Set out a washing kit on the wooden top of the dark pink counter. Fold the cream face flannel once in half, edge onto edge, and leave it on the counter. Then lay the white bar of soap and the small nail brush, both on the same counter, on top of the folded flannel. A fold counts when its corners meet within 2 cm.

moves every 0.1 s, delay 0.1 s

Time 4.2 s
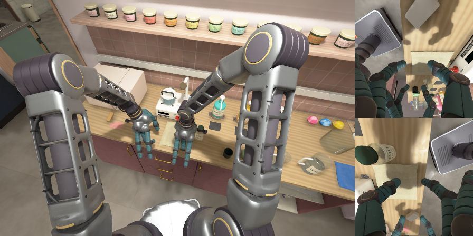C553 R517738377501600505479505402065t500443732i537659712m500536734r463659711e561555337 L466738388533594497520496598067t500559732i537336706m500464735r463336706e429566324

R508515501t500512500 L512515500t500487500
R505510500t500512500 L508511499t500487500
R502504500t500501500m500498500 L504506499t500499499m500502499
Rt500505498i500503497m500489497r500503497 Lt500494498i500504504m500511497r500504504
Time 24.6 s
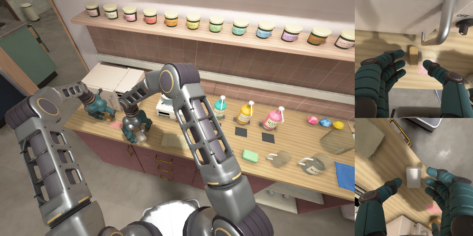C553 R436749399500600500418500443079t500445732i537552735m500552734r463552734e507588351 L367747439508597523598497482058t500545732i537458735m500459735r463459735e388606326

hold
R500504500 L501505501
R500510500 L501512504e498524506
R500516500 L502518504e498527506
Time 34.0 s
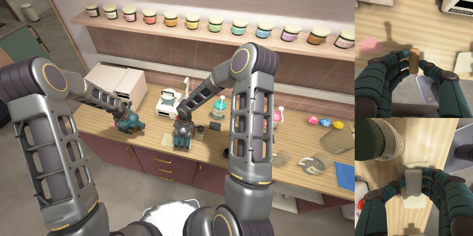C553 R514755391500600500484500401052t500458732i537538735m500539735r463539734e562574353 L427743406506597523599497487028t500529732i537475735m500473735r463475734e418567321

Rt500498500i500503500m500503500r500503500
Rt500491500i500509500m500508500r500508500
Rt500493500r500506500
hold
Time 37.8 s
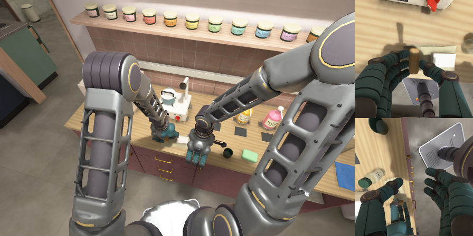C553 R533718348500600500468500405070t500450732i537548735m500548735r463548734e580538309 L485749393507597523599496486028t500529732i537475735m500473735r463475734e466564325

R498498499
hold
hold
L499499499
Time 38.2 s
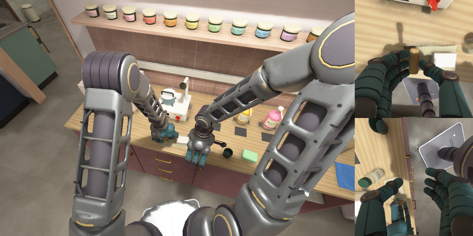C553 R533718348500600500468500405070t500450732i537548735m500548735r463548734e580538309 L484749393507597523599496486028t500529732i537475735m500473735r463475734e465564326

L499502499
L499506499
L499508498
L499508498
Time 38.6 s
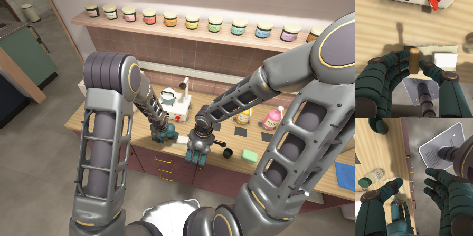C553 R533718348500600500468500405070t500450732i537548735m500548735r463548734e580538309 L484751393507597523599496486028t500529732i537475735m500473735r463475734e465565327

L499505498
L499503499
hold
hold
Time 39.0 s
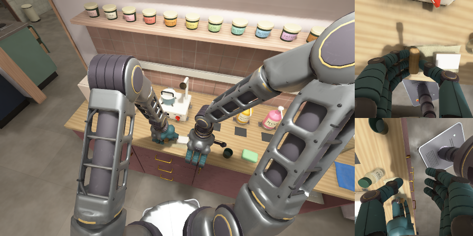C553 R533718348500600500468500405070t500450732i537548735m500548735r463548734e580538309 L484754392507597523599496486028t500529732i537475735m500473735r463475734e466567328

L500499499
hold
hold
hold
Lt500493498i500504499m500505499r500504499
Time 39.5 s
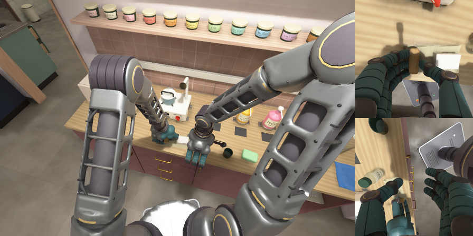C553 R533718348500600500468500405070t500450732i537548735m500548735r463548734e580538309 L484754393507597523599496486029t500530732i537475735m500473735r463475734e466568328

Lt500499500i500501500m500501500r500501500
Lt500501500i500499500m500499500r500499500
Lt500501500i500498500m500498500r500498500
Lt500502500i500497500m500498500r500498500
Lt500502500i500497500m500497500r500497500
Lt500508499i500491499m500492499r500492500
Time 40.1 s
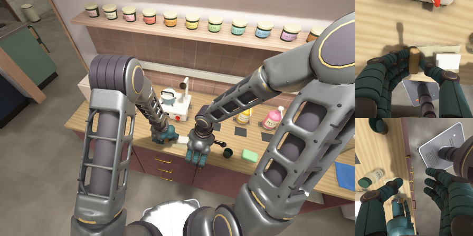C553 R533718348500600500468500405070t500450732i537548735m500548735r463548734e580538309 L484754393507597523599496486034t500532733i537472735m500470735r463473734e466568328

Lt500509499i500490499m500492499r500490500
Lt500506500
Lt500503500
Li500499500
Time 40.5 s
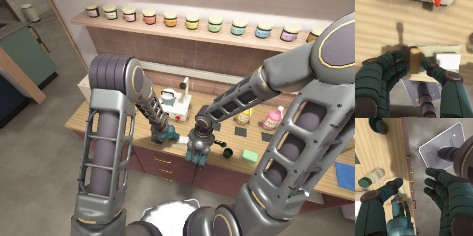C553 R533718348500600500468500405070t500450732i537548735m500548735r463548734e580538309 L484754393507597523599496486049t500540732i537462734m500462734r463463735e466568328

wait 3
L499494499
L499488499
L499479499
L498471498500499500500
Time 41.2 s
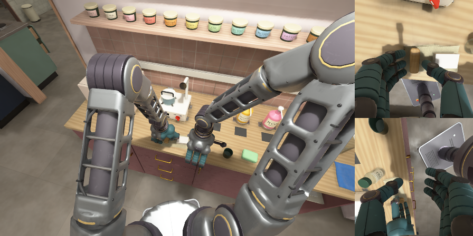C553 R533718348500600500468500405070t500450732i537548735m500548735r463548734e580538309 L484752392507597523599496486050t500541732i537462734m500462734r463463735e466566327

L492464497499497501500
L483461495497494501500
L472462493495491501500e481478481
L462467491494488501500e478482484
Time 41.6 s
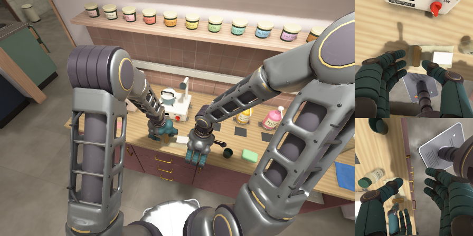C553 R533718348500600500468500405070t500450732i537548735m500548735r463548734e580538309 L480738391505598522600497492050t500541732i537462734m500462734r463463735e463557320

L459472490493487502500e481487487
L462477490493487502500
L469480492494489501500
L474483493495491501500
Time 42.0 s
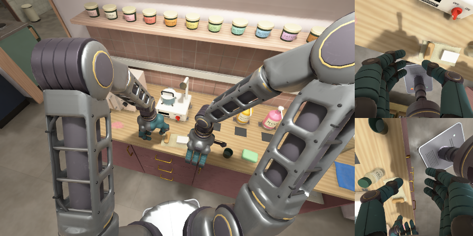C553 R533718348500600500468500405070t500450732i537548735m500548735r463548734e581538309 L465727388500599514600498510050t500541732i537462734m500462734r463463735e456550312

L479487495496494501500
L486491496497495501500
L491494497498497501500
hold
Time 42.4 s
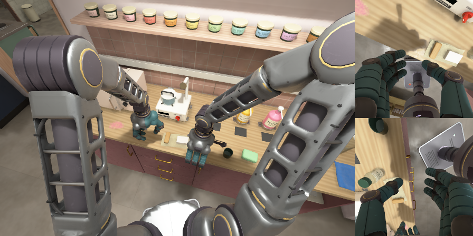C553 R533718348500600500468500405070t500450732i537548735m500548735r463548734e581538309 L458723386499600509598499518050t500541732i537462734m500462734r463463735e452547310

hold
hold
hold
hold
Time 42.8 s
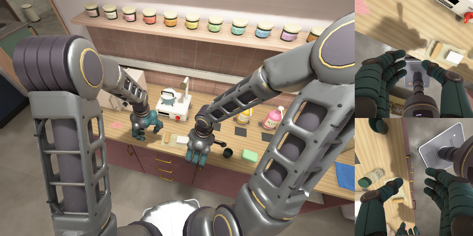C553 R533718348500600500468500405070t500450732i537548735m500548735r463548734e580538309 L457722386499600509598500519050t500541732i537462734m500462734r463463735e452547309

hold
hold
hold
hold
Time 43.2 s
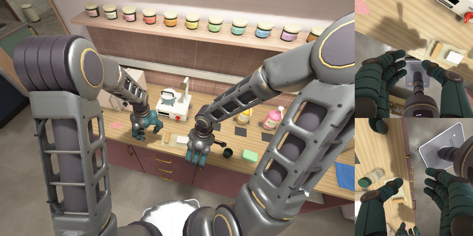C553 R533718348500600500468500405070t500450732i537548735m500548735r463548734e580538309 L457722386498600509598500519050t500541732i537462734m500462734r463463735e452547309

hold
hold
hold
hold
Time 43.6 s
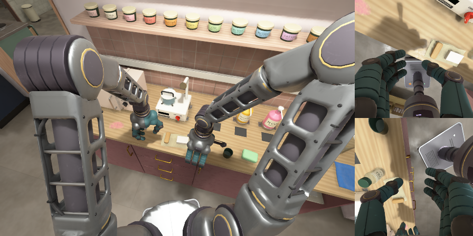C553 R533718348500600500468500405070t500450732i537548735m500548735r463548734e580538309 L457722386498600509598500519050t500541732i537462734m500462734r463463735e452547309

done
